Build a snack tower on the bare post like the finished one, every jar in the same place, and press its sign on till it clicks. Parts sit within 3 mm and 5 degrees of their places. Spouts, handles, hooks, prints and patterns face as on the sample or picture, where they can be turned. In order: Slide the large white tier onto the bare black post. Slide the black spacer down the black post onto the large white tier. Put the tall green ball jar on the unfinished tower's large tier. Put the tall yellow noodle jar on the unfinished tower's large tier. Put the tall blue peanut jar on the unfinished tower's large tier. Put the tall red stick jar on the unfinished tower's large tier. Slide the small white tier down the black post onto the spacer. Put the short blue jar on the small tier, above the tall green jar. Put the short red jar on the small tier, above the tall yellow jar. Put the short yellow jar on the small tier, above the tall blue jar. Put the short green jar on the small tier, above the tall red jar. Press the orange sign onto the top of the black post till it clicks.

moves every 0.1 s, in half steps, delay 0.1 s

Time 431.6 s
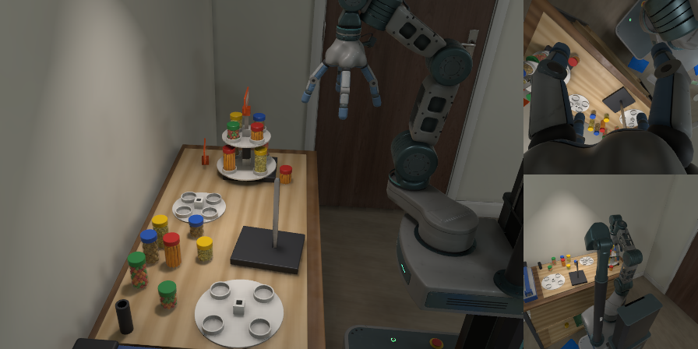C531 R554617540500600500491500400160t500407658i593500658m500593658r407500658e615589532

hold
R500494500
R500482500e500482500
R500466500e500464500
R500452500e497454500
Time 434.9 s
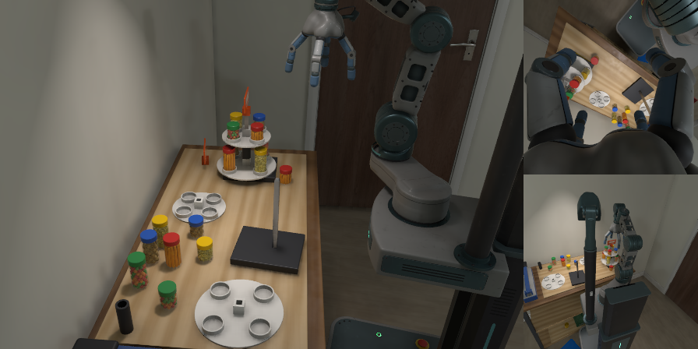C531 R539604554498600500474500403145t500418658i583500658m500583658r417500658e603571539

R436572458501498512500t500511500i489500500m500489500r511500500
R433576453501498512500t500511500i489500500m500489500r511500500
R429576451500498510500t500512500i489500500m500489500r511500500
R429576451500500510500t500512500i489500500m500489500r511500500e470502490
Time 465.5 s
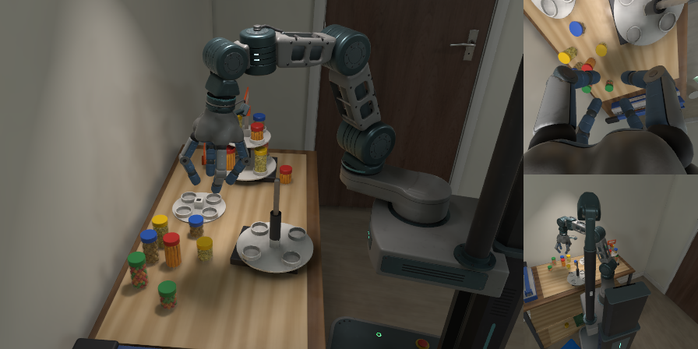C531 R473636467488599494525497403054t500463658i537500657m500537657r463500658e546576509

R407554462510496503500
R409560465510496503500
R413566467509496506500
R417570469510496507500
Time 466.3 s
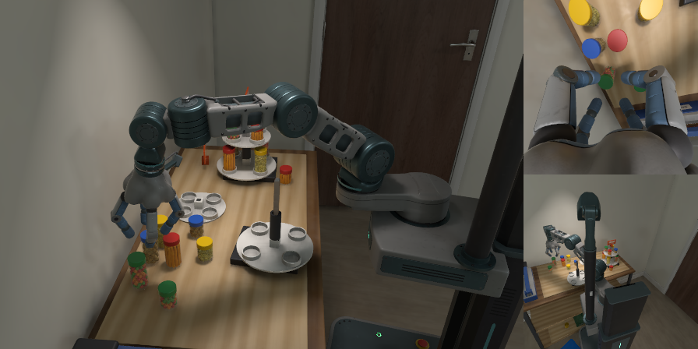C531 R439663454486599505532510406054t500463658i537500657m500537657r463500658e516598477

R470540490
R483526497
R491512502501500502500
hold
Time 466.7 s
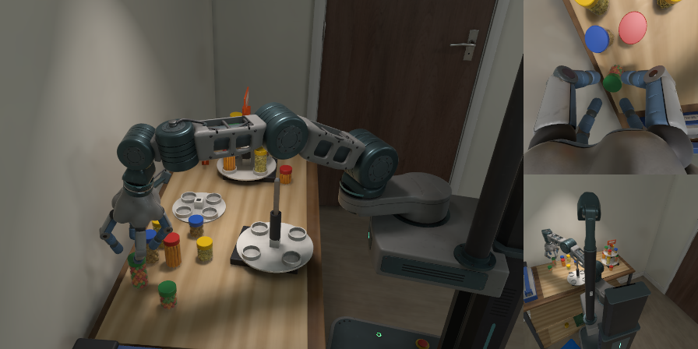C531 R433671453484598507533513406054t500463658i537500657m500537657r463500658e511607469

hold
hold
hold
hold
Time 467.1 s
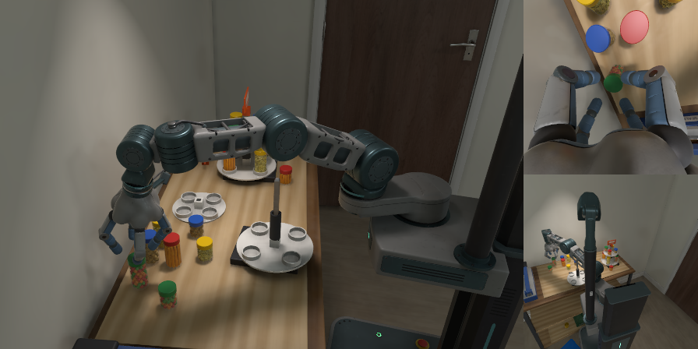C531 R433671453483598508533513406054t500463658i537500657m500537657r463500658e511608469

R500508500
R500518500501500502500
R500532500
R500540497
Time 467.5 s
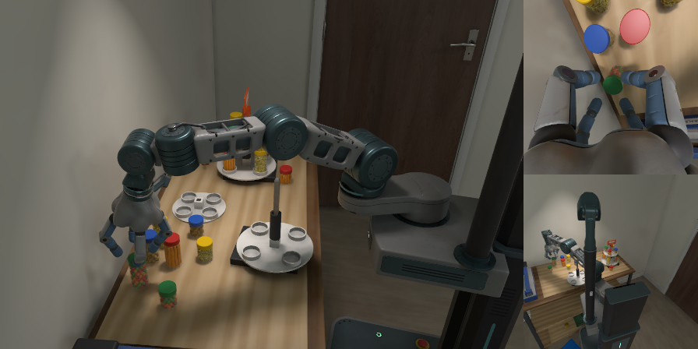C531 R433674453483598508533514407054t500463658i537500657m500537657r463500658e511608469

R499540498
R500532500e495514514
R501522502
R501516502
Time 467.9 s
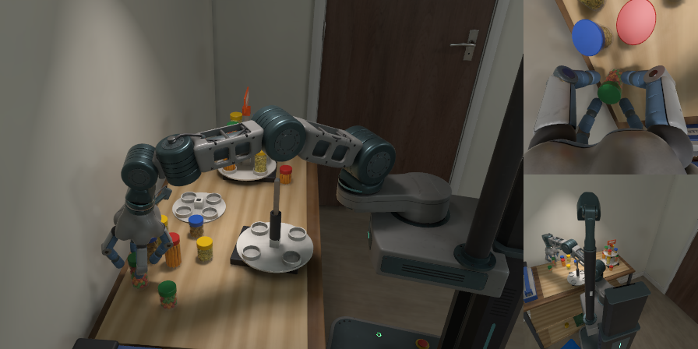C531 R433682453483598509533514407054t500463658i537500657m500537657r463500658e510610472

hold
R499502498
hold
hold
Rt500506500i495500500m500495500r506500500
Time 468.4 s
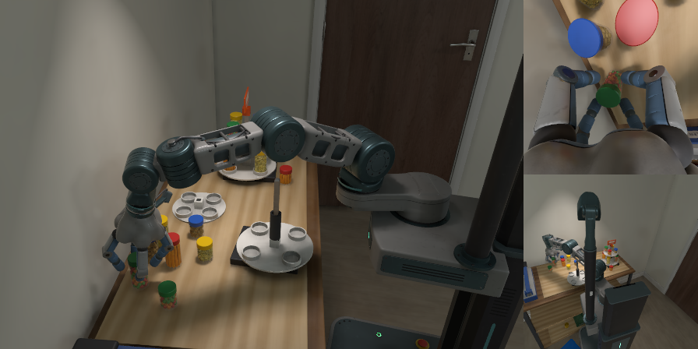C531 R433683453483598508533514407054t500463658i537500657m500537657r463500658e510611473

hold
Rt500506500m500495500r506500500
Rt500506500i495500500m500495500r506500500
Rt500506500i495500500m500495500r506500500
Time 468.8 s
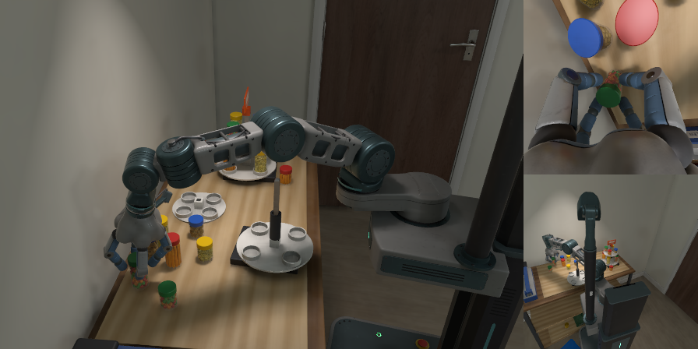C531 R433683453483598508533514407043t500469658i532500657m500532657r469500658e510610473

Rt500506500i495500500m500495500r506500500
Rt500501500i495500500m500498500r503500500
Rt500504498i496500498m500495498r506500497
Rt500509496i488500495m500487495r514500494
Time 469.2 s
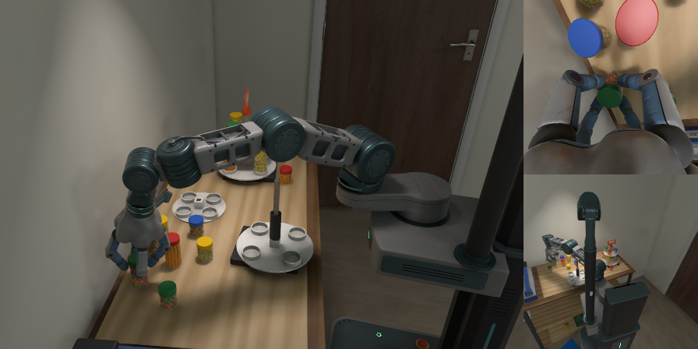C531 R433683453483598508533514407037t500473658i528500658m500529658r472500659e510610473

Rt500515494i481500491m500479491r521500490
Rt500515493i479500490m500478489r522500489
R500492500
R501482502m500479490
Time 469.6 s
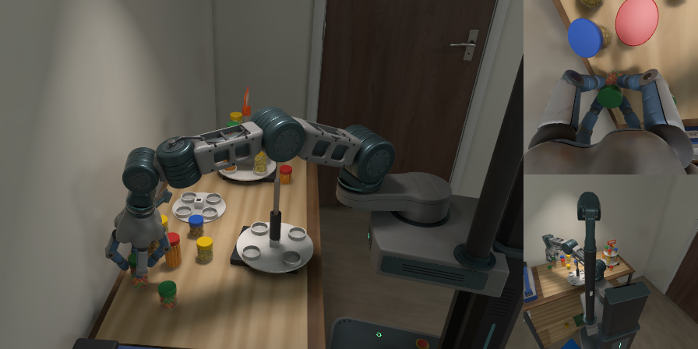C531 R433683453483598508533514407033t500475657i527500657m500528657r474500657e510611473

R508470501r521500490
R518462501500502500500
R541454502499504498500
R564450505499508498500
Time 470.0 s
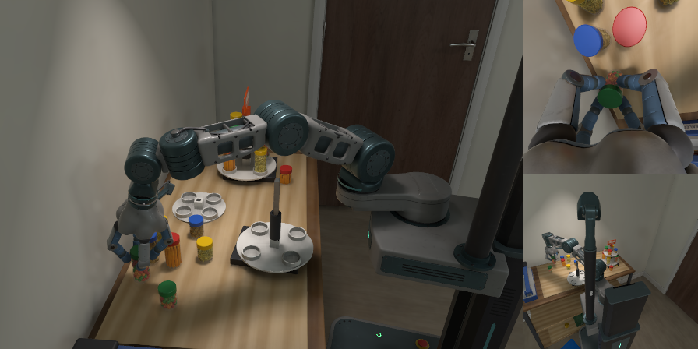C531 R435676453483598508532514406033t500475657i527500657m500528657r474500657e511607473

R583448508499512498500
R596450511499514496500
R602458517499516496500
R603466526499520496500
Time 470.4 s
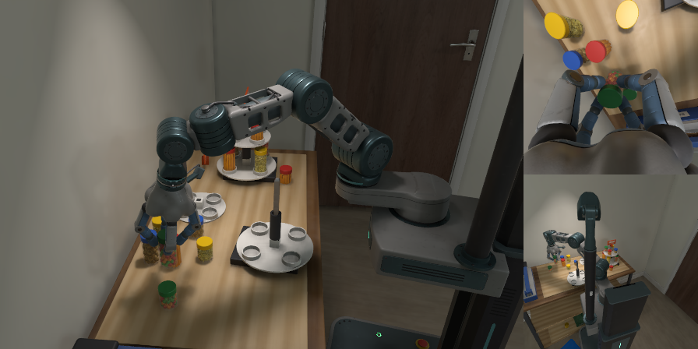C531 R453666454484598509524512404033t500475657i527500657m500528657r474500657e523592480

R603478536500522493500
R603488541500524493500
R602498547502524496500
R601506549502522499500
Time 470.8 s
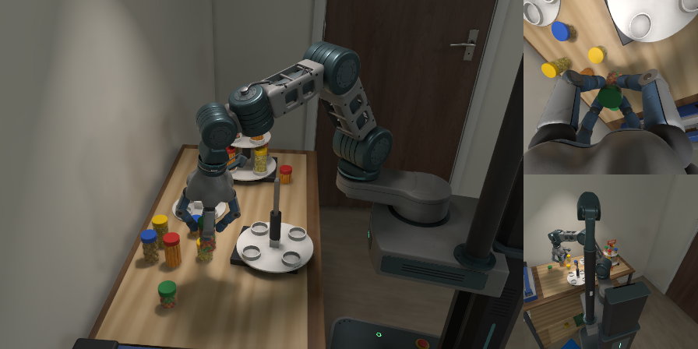C531 R475662462488599511508512401033t500475657i527500657m500528657r474500657e538581492

R593516545500522500500
R581522542500520500500
R560528530499514498500
R540530520499508498500
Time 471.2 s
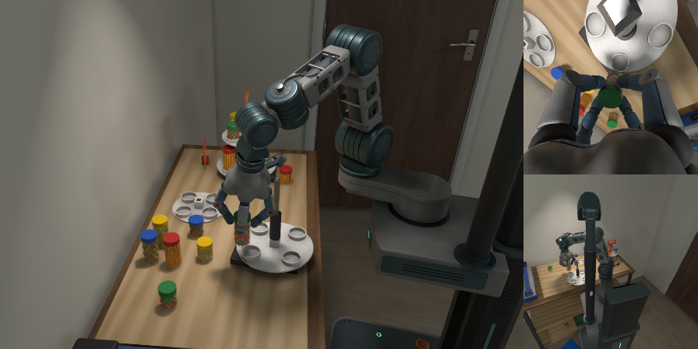C531 R493666471488599513494512401033t500475657i527500657m500528657r474500657e551574503

R520528510e503506510
R508520504502502499500
R504512502
hold
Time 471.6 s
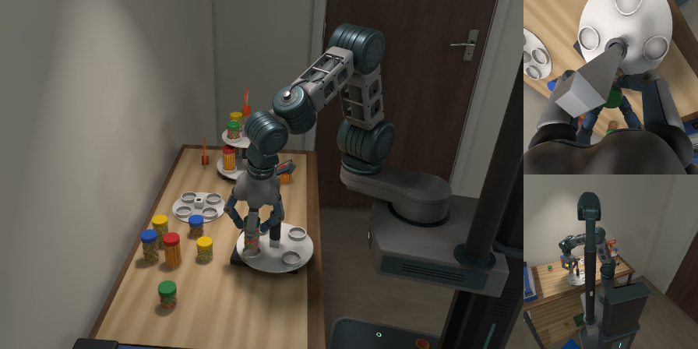C531 R497671473489599513491512401033t500475657i527500657m500528657r474500657e553574506

R500500500
hold
hold
hold
R500502500498500501500
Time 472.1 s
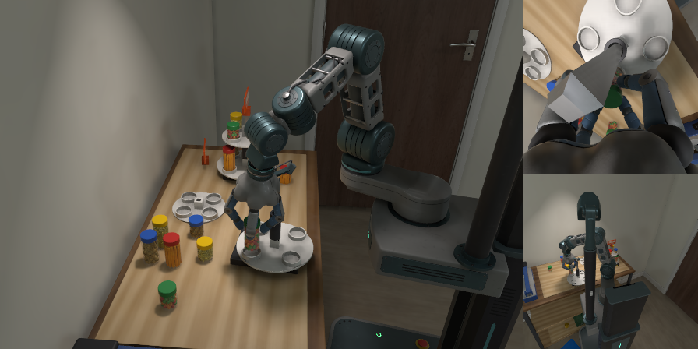C531 R497671473490599513491512401033t500475657i527500657m500528657r474500657e553574506

R500504503496500501500
R500506503
R500508503
R500512500
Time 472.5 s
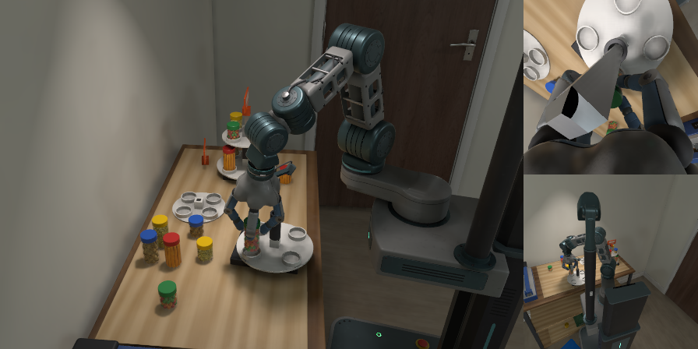C531 R497672474489599511491510401033t500475657i527500657m500528657r474500657e553574507

R500512500
R498510501
R500510500
R500510500
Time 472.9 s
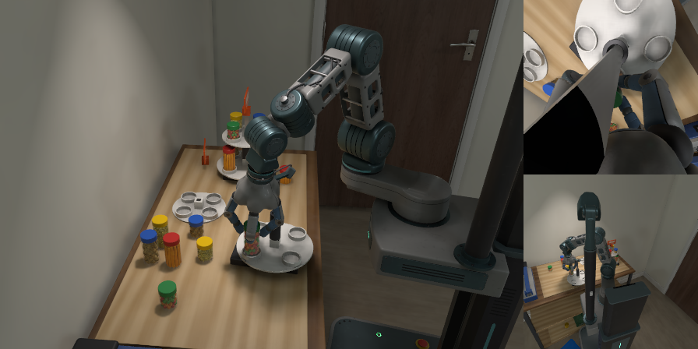C531 R497674474489599511491510401033t500475657i527500657m500528657r474500657e552575506

R500508500
R500506500
R500504500t500513494i479501490m500478489r521501490
hold
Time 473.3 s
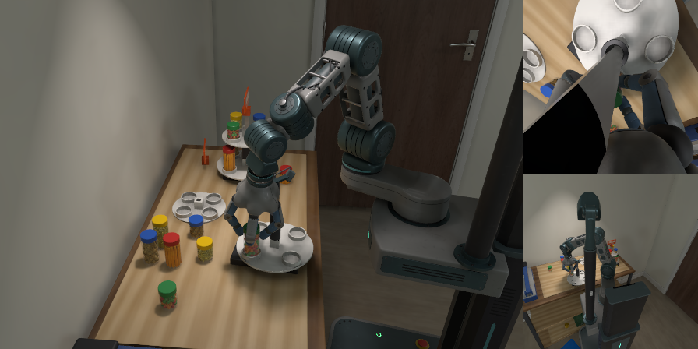C531 R497676474489599511491510401033t500475657i527500657m500528657r474500657e552575506

hold
R500498500t500510496i484501493m500483493r516501493
Rt500503499i495500498m500494498r505500498
R500498500t500499500i501500500m500501500r499500500
R500496500t500497500i503500500m500503500r497500500
R500490500t500495500i505500500m500505500r495500500
R500482500t500490500i510500500m500509500r490500500
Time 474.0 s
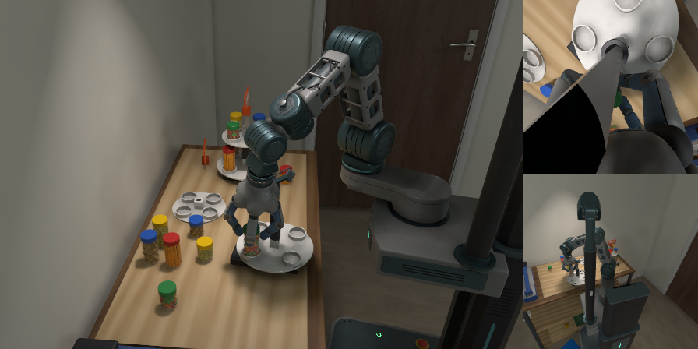C531 R497676474489599511491510401038t500473657i529500657m500530658r472500658e552575506

R500464500i507500500m500506500r492500500
R498448501t500495500i504500500r495500500
R493444500499498498500
R483448500496498498500
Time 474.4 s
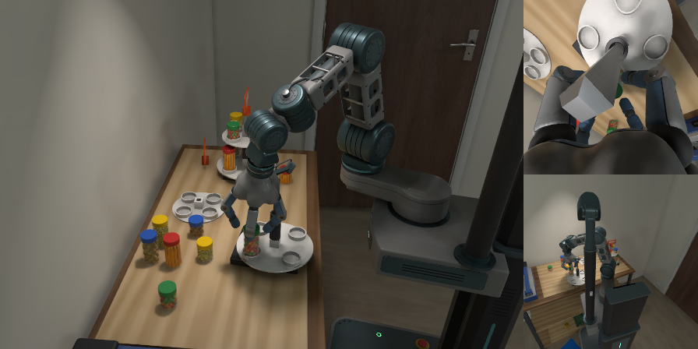C531 R497669474489599511491510401054t500463657i537500657m500537658r463500658e554574507

R462456499495494496500
R440464500494492495500
R417478502490486493500
R400490509486482495500
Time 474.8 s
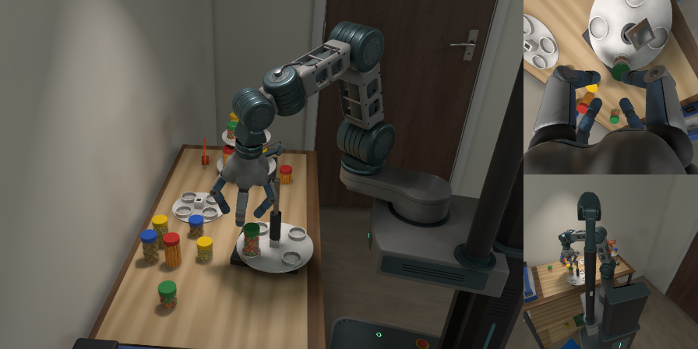C531 R489659473491599507495507400054t500463657i537500657m500537658r463500658e552574508

R393498524486478498500
R393506534486476501500
R395514540485476503500
R398522543486478505500
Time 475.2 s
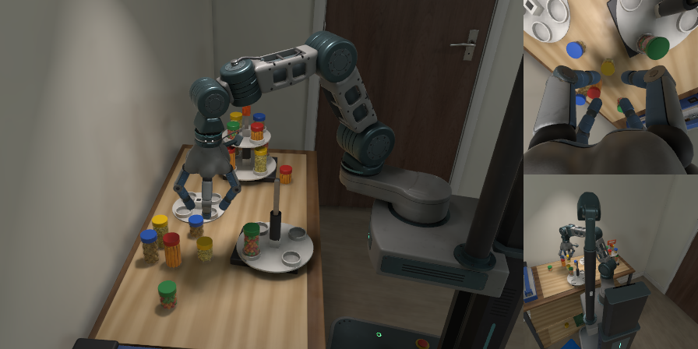C531 R468658477494600497510497401054t500463657i537500657m500537658r463500658e537580508

R404532541488478507500
R410540539488478507500
R425540533489480506500
R442538526492486503500
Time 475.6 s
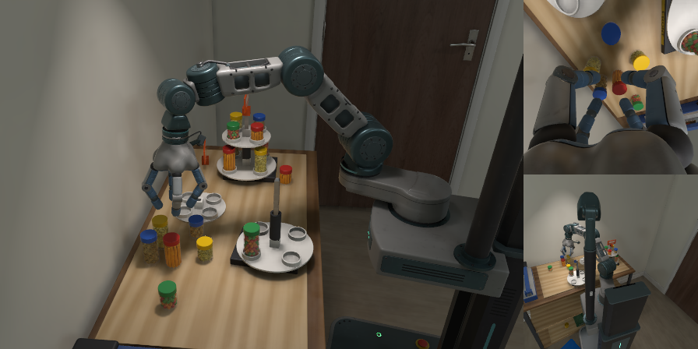C531 R448664486493599487527489404054t500463657i537500657m500537658r463500658e521591512

R463530515495492504500
R480522507497496502500
R492510503
hold
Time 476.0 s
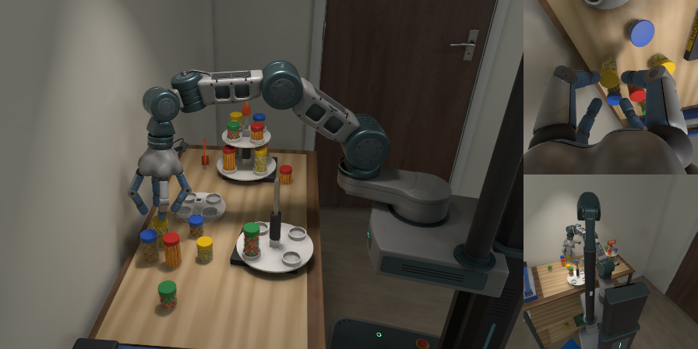C531 R439671490493598482534486407054t500463657i537500657m500537658r463500658e513599514

hold
hold
R500508500501500502500
R500518500501498502500
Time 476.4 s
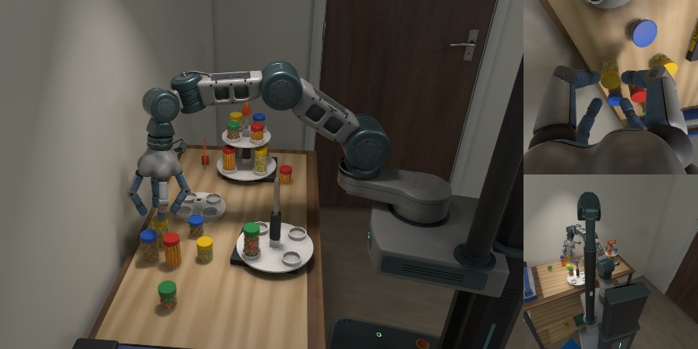C531 R439671490492598482534486407054t500463657i537500657m500537658r463500658e513599514

R500532500
R500540500
R502538499
R500530500
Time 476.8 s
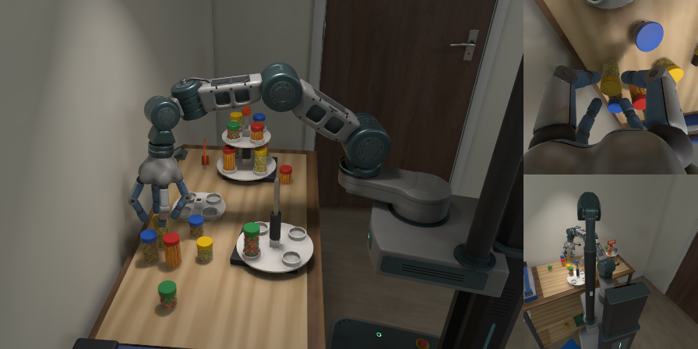C531 R439677490492598483535486407054t500463657i537500657m500537658r463500658e512600514

R501524502
R500518500
R500508500
hold
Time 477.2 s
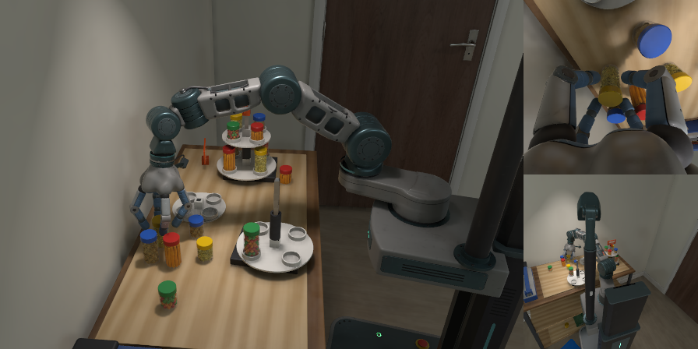C531 R439683490492598483535487407054t500463657i537500657m500537658r463500658e512602514

hold
Rt500505500i496500500m500495500r505500500
hold
Rt500505500i496500500m500495500r505500500
Rt500505500i496500500m500495500r505500500
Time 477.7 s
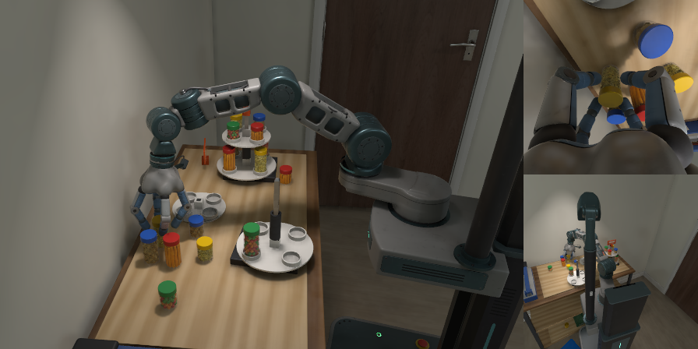C531 R439683490492598483535487407047t500467657i534500657m500534658r466500658e512602514

Rt500505500i496500500m500495500r505500500
Rt500505500i496500500m500495500r505500500
Rt500505500i496500500m500495500r505500500
Rt500499500i496500500m500499500r501500500
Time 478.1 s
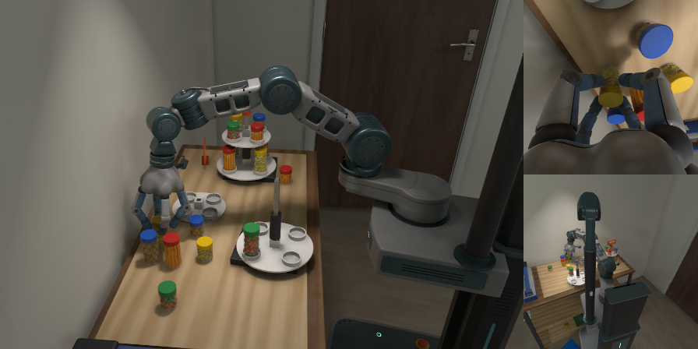C531 R439683490492598483535487407037t500472658i530500657m500529658r471500658e512602514

Rt500499499i496500500m500500499
Rt500505499i497500499m500493498r506500498
Rt500511496i489500495m500485494r515500494
Rt500512495i485500493m500482492r518500492
R500498500m500483493
R500492500t500511496
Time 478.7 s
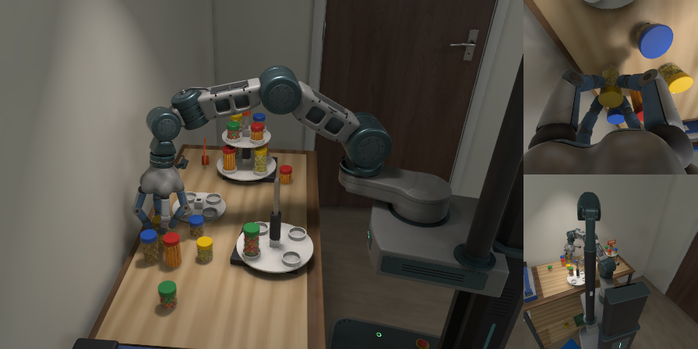C531 R439683490492598483535487407034t500474657i527500657m500528658r473500658e512602514

R500480500r516500493
R504464499
R513448500500502500500e519480509
R532434506500506500500
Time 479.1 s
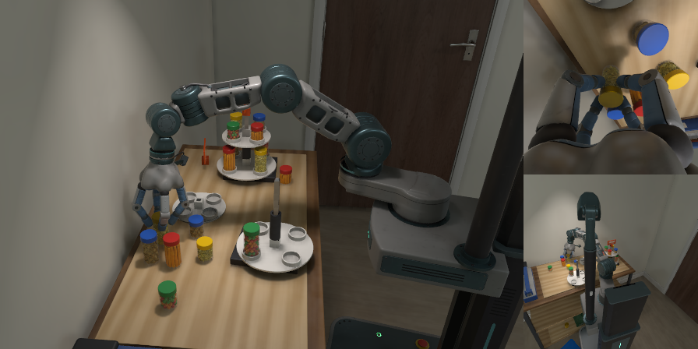C531 R439679489492598483535487407034t500474657i527500657m500527657r473500658e513600514

R552426509500508503500
R574430510500512503500t500512495i484500493m500481492r518500492
R587440510500514500500t500514494i482500492m500479491r520500491
R592456514500516497500t500515493i480500490m500477489r522500489
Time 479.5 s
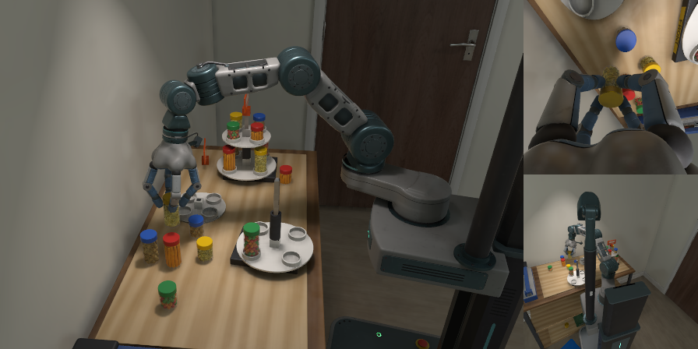C531 R449665491489598483530487405034t500474657i527500657m500527657r473500658e525589518

R594474513500516497500
R598492512501516494500i480500491r522500490
R602504514501514494500
R603518516501514494500
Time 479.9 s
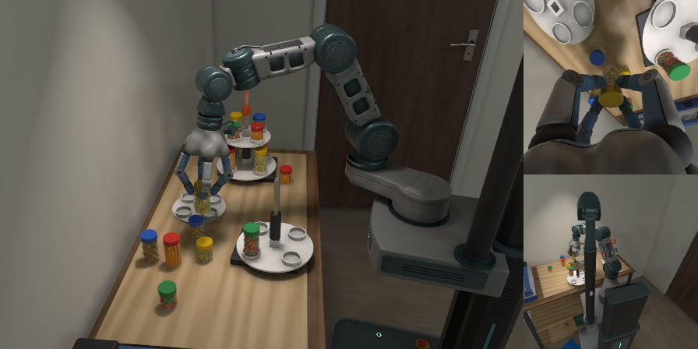C531 R469658493488598485518487402033t500474657i527500657m500527657r473500657e544578523

R603528516502512496500
R597534513502510496500
R586534511502508499500
R567532510502506499500
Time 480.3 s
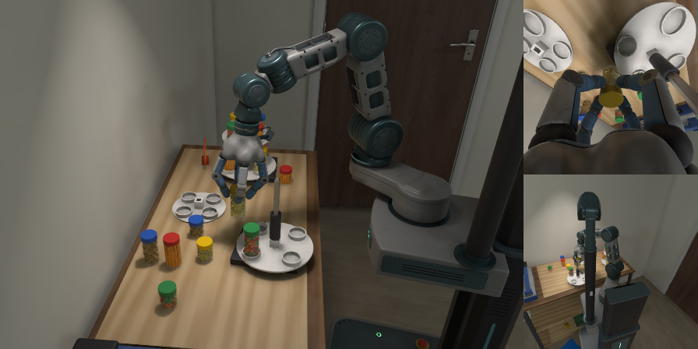C531 R490664497488598487509488401033t500474657i527500657m500527657r473500657e561572527

R549526509500504497500
R530522503500502497500
R516518501t500511496i487501495m501483493r516501494
R507510500m501483493r516501494
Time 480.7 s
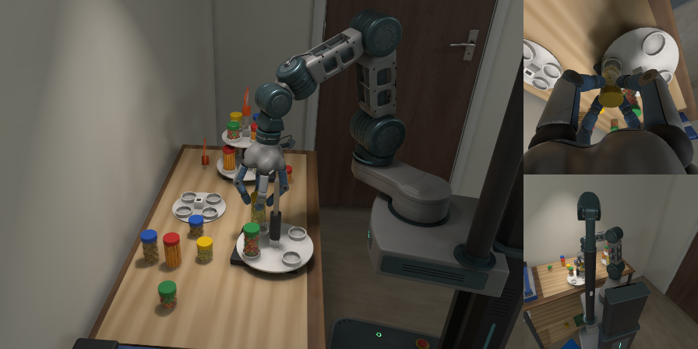C531 R501670498488599488505488401033t500474657i527500657m500527657r473500657e568571530

Rm501483493
Ri486501494m501483493r516501493
hold
R498500501
R498504501498502501500i486501494m501483493r516501493
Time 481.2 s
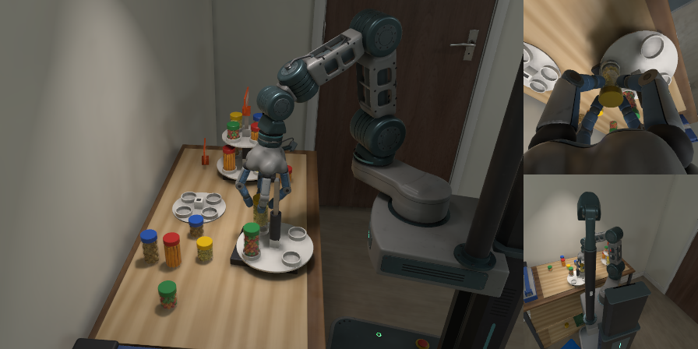C531 R502671498489599488505489401034t500474657i527500657m500527658r473500658e568571530

R498506501i486501494m501483493r516501493
R498508501500500503500t500511495i487501494m501483493r516501493
R500510500i487501494m501483493r516501493
R500510500i487501494m502483493r516501493
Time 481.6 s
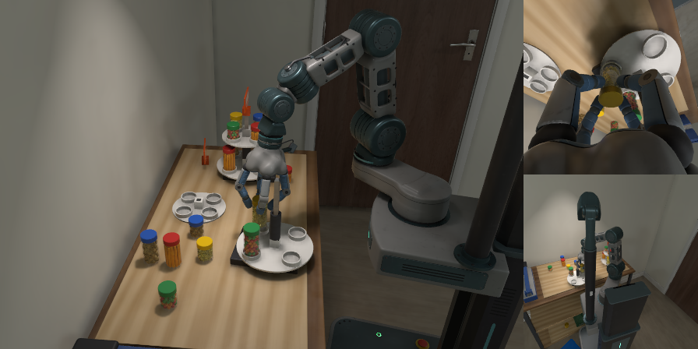C531 R502672498487598487505488401034t500474657i527500657m500527658r473500658e567571530

R500510500i487501494m502483493r516501493
R500510500i487501495m502483493r516501493
R500510500i487501495m502483493r516501493
R499510498i487501495m502483493r516501493
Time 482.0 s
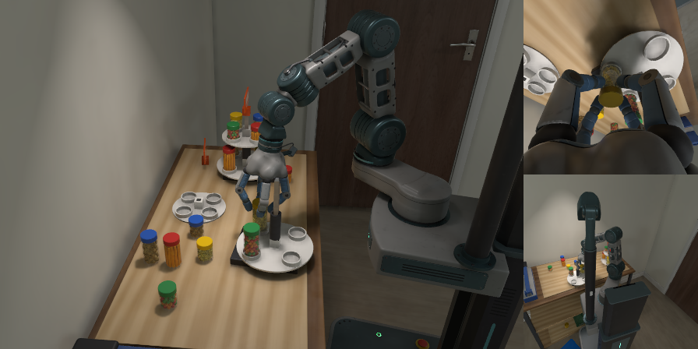C531 R502675498487598487505488401034t500474657i527500657m500527658r473500658e566571529

R500510500i487501495m502483493r516501493
Ri487501495m502483493r516501493
Ri487501494m502483492r516501493
Rt500512495i486501494m502482492r517501493
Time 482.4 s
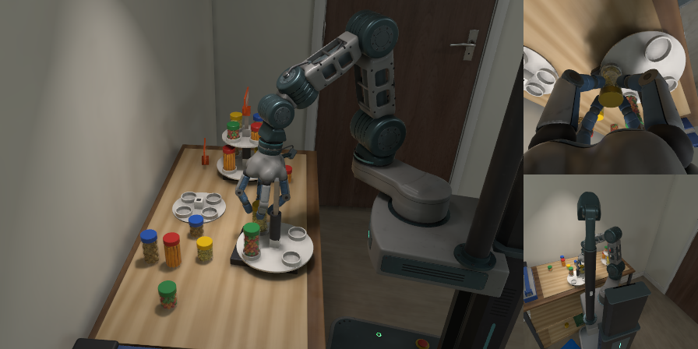C531 R502676498487598487505488401035t500474657i527500657m500528658r473500658e565572529

Ri486501494m502482492r517501492
Rt500509497i489501496m502486495r513501495
R500500500t500503499i496500499m501495499r504500499
R500498500t500499500i501500500m500501500r499500500
Rt500497500i503500500m500503500r497500500
Rt500495500i505500500m500505500r495500500
R499492498t500490500i510500500m500509499r490500499
R500482500t500492500i507500500m500507499r492500499
R500466500i504500500m500504499r496500499
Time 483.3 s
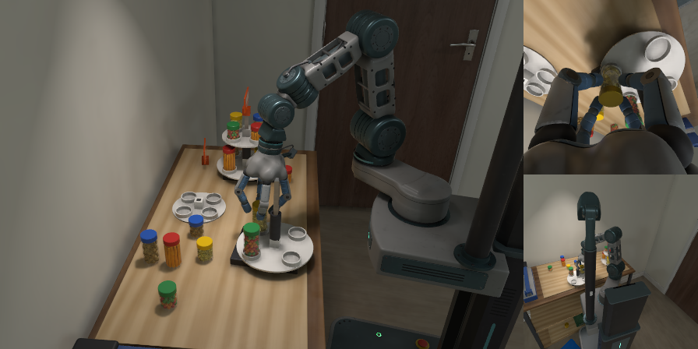C531 R502675498487598488505488401046t500468658i533500657m500533658r468500658e566571529

R498452501t500499500m500501500r499500500
R490448497500498500500
R482452493502496499500
R462458486503494498500
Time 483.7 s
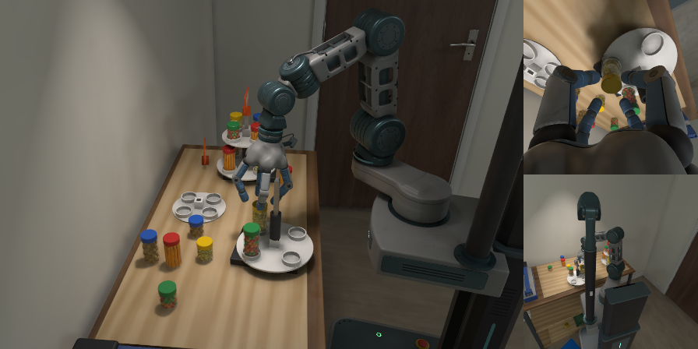C531 R501666498487598487505488401055t500463658i537500657m500537657r463500657e570571530

R439464478506490498500
R417472472507486500500
R405480466509484498500
R398486463509484498500
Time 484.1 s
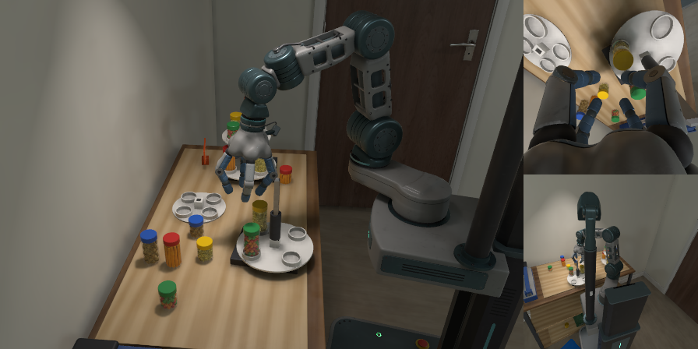C531 R489659494489599490512492401054t500463658i537500657m500537657r463500658e561572525

R397494462509482498500
R399504461508480501500
R400512459508478501500
R401522461507478500500
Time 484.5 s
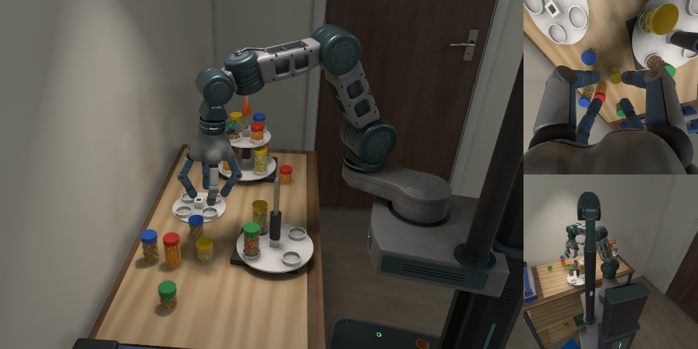C531 R468657487492600495526497403054t500463658i537500657m500537657r463500658e540579514

R403532463506480498500
R405540463505480496500
R411544467504480495500
R427544472504482495500
